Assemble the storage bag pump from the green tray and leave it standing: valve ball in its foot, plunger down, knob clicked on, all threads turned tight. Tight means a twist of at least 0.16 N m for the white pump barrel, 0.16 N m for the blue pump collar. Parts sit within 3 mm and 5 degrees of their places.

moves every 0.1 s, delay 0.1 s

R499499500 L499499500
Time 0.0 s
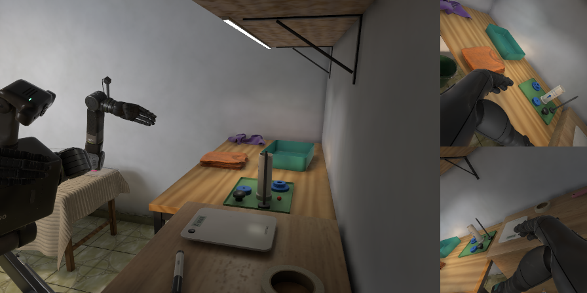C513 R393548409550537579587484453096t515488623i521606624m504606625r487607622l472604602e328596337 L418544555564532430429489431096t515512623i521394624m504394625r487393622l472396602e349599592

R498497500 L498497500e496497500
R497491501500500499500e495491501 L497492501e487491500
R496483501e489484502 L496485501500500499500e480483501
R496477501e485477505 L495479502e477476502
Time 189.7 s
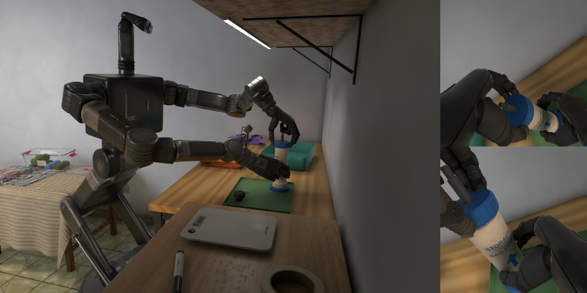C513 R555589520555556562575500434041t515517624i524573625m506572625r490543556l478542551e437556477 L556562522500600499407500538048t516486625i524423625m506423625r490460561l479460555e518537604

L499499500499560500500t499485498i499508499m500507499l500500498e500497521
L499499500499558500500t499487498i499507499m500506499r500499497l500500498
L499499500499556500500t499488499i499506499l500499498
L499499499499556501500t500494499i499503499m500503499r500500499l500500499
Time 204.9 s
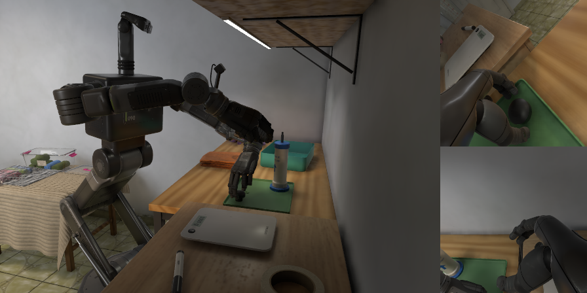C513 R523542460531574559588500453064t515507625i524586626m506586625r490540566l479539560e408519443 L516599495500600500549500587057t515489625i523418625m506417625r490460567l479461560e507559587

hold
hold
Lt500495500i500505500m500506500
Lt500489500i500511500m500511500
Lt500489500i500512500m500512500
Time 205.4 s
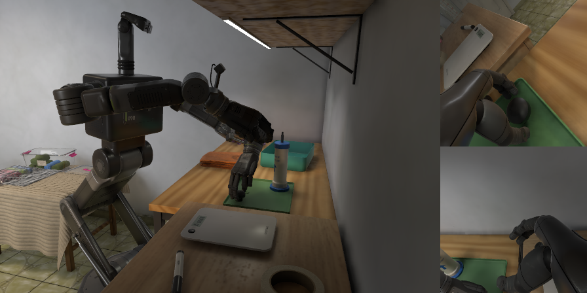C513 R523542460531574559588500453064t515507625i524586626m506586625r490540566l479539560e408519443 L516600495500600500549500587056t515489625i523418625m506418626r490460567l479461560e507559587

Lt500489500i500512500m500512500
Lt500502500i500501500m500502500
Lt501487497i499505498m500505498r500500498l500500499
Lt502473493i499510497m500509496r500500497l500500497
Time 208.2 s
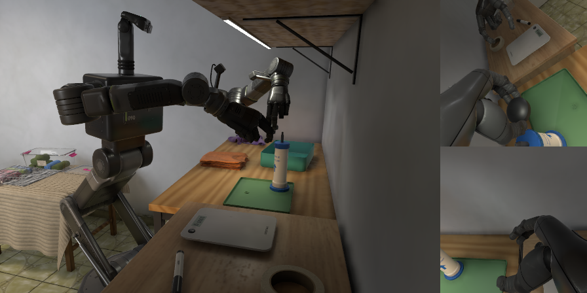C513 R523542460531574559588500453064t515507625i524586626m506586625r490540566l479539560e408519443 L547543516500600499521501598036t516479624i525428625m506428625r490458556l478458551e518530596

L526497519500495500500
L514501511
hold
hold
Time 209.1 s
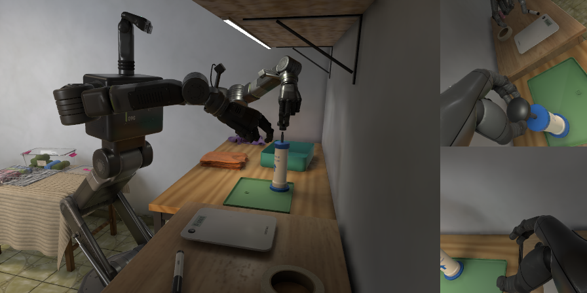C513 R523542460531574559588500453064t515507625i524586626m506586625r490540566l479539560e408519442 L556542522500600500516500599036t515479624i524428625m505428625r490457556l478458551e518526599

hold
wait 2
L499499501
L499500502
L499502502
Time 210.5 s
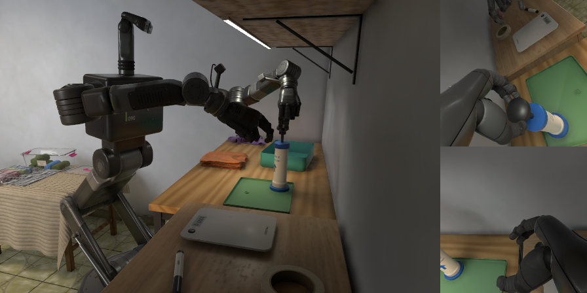C513 R523542460531574559588500453064t515507625i524586626m506586625r490540566l479539560e408519442 L556546522500600500516501599036t515479624i524428626m505428625r490457556l478458551e518529600

L499507501
L499509501
L500511501
L500514501
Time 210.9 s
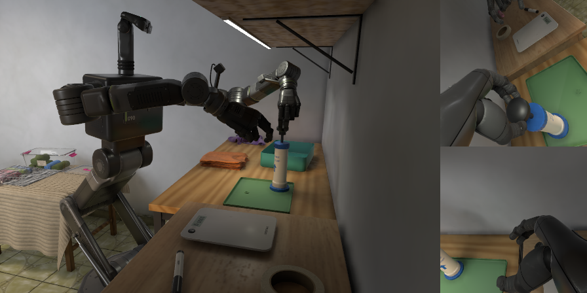C513 R523542460531574559588500453064t515507625i524586626m506586625r490540566l479539560e408519443 L556547522500600499516501599036t515479624i524428626m505429625r490457556l478458551e518530600

L500516501
L500516501
L501499501501500500500
L501499501
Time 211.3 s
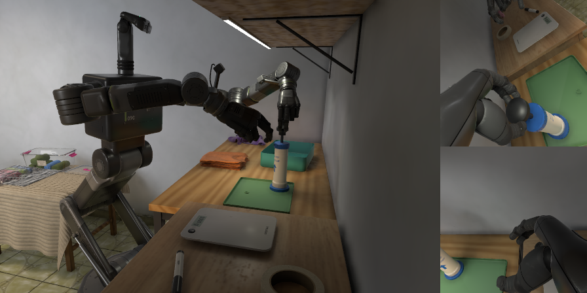C513 R522542460531574559588500453064t515507625i524586626m506586625r490540566l479539560e408519443 L556547522501600498515502599036t514479624i524429625m505429625r490457556l478458551e518530600

hold
hold
hold
hold
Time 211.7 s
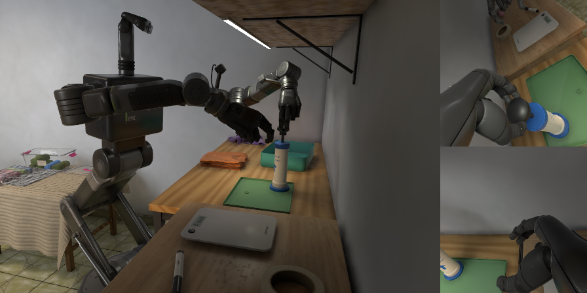C513 R523542460531574559588500453064t515507625i524586626m506586625r490540566l479539560e408519443 L556547522500600499516501599036t514480624i524429625m505429625r490457556l478458551e518530600

hold
L499495501501500500500
L499490501
L499485501
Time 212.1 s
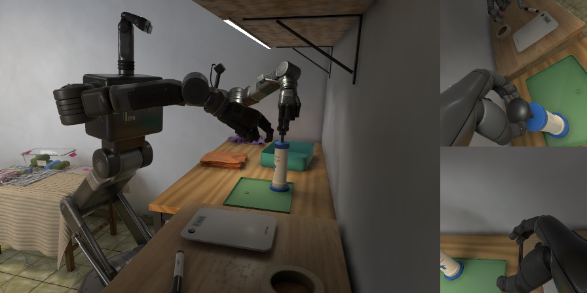C513 R523542460531574559588500453064t515507625i524586626m506586625r490540566l479539560e408519442 L556547522500600499516500599036t514480624i524429625m505429625r490457556l478458551e518529600

L498485501
L498488500
hold
hold
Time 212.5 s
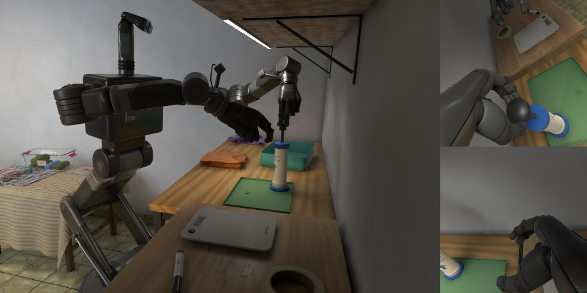C513 R523542460531574559588500453064t515507625i524586626m506586625r490540566l479539560e408519442 L556542522500600500516500599036t514480624i524429625m505429625r490457556l478458551e518527599

hold
hold
hold
L499504501
L499509501
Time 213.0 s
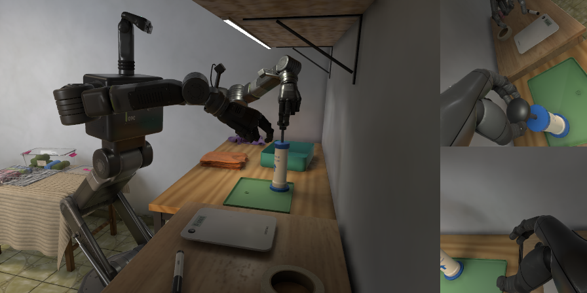C513 R523542460531574559588500453064t515507625i524586626m506586625r490540566l479539560e408519442 L556542522500600500516500599036t514480624i524429625m505429625r490457556l478458551e518526599

L499513501
L499511500t503473493i498513497m500513496
L499507500499500500500t501491498i499505499m500504499
Lt500501500i500499500m500499500
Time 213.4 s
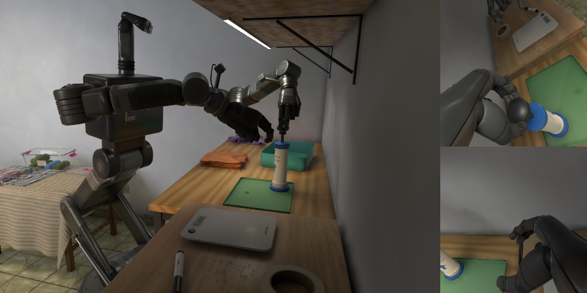C513 R523542460531574559588500453064t515507625i524586626m506586625r490540566l479539560e408519442 L556546522500600500516500599036t514480624i524429625m505429625r490457556l478458551e518529600

Lt500501500i500499500m500499500
Lt500501500i500498500m500498500
Lt500501500i500498500m500498500
Lt500505500i500494500m500494500r500501501l500501501
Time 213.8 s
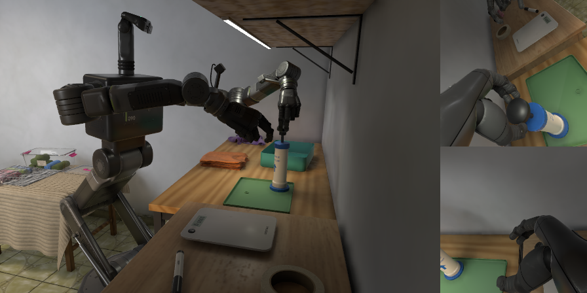C513 R523542460531574559588500453064t515507625i524586626m506586625r490540566l479539560e408519442 L556547522500600499516501599041t514482624i524427626m505427625r490457556l478458551e518530600

Lt501507500i500493500m500492500r500500503l500500503
Lt501504500i500495500m501495500r500501504l500501504
Lr500503504l501502506
L499494501t500499500r500502506
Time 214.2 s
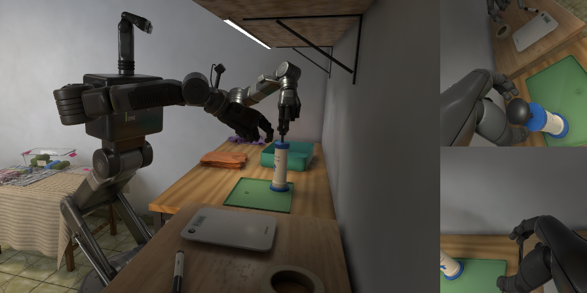C513 R523542460531574559588500453064t515507625i524586626m506586625r490540566l479539560e408519442 L556547522500600499516501599053t515488624i524420626m506420625r490458559l478459554e518530600

L499486501l500501502
L500475506499500500500l500500502
L501466515497500500500r500500502
L504465530494500501500t500505500i500494500m500495500
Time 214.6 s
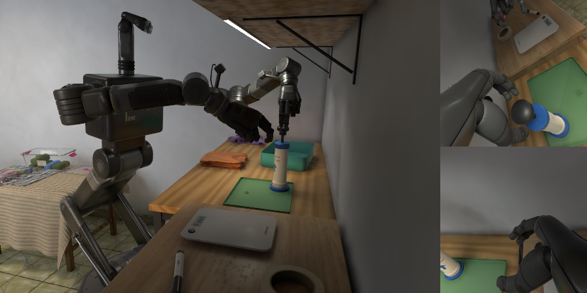C513 R523542460531574559588500453064t515507625i524586626m506586625r490540566l479539560e408519442 L556541523500600499516501599052t515487624i524420626m506420625r490460565l478460558e518528599

L506473546491500502500t500511500i500489500m500489500
L509484558489500502500t500513500i500487500m500487500l501501501e500508548
L510493564488500502500e497513553
L509501560488500502500e494515550
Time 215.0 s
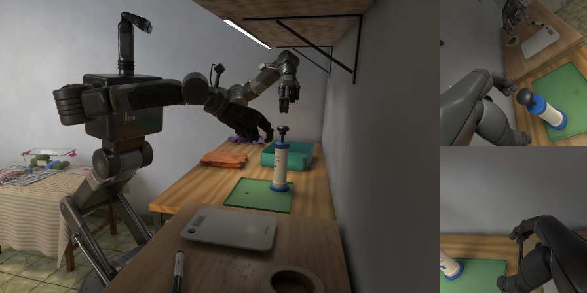C513 R523542460531574559588500453064t515507625i524586626m506586625r490540566l479539560e407519442 L559532540499599487515514598075t515498624i524408626m506408625r490460566l479461559e519527611

L506510550489500502500
L504512532492500502500
L501508516
hold
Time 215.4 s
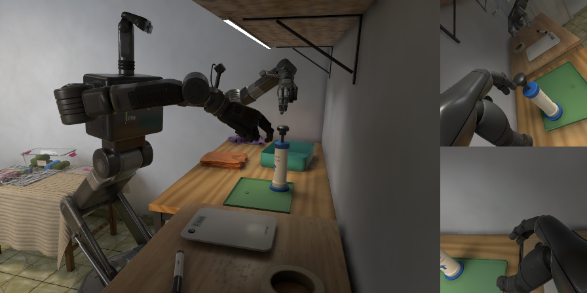C513 R523542460531574559588500453064t515507625i524586626m506586625r490540566l479539560e408519443 L562535556497597474515526595080t515501624i524406626m506406625r490460566l479461560e516533629

hold
hold
hold
hold
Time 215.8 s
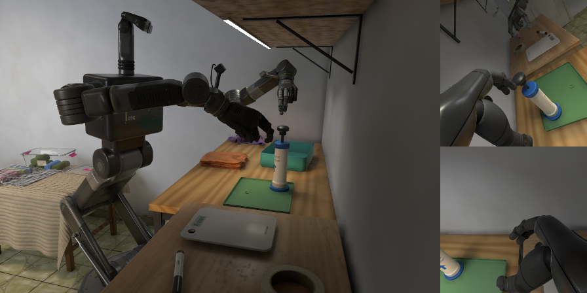C513 R523542460531574559588500453064t515507625i524586626m506586625r490540566l479539560e408519443 L562536557496596473515527595080t515501624i524406626m506406625r490460566l479461560e516534629

hold
hold
hold
hold
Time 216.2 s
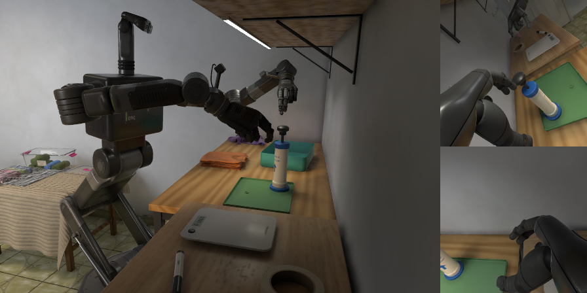C513 R523542460531574559588500453064t515507625i524586626m506586625r490540566l479539560e408519443 L562536557496596474515527595080t515501624i524406626m506406625r490460566l479461560e516534629

hold
hold
hold
hold
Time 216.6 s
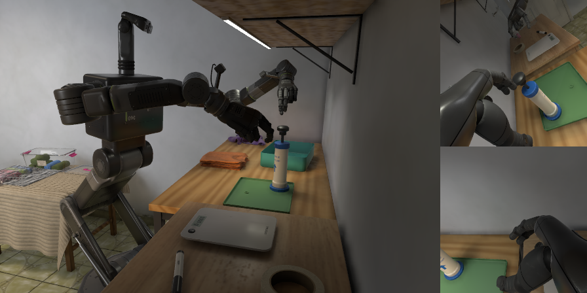C513 R523542460531574559588500453064t515507625i524586626m506586625r490540566l479539560e408519443 L562536557496596474515527595080t515501624i524406626m506406625r490460566l479461560e516534629

done
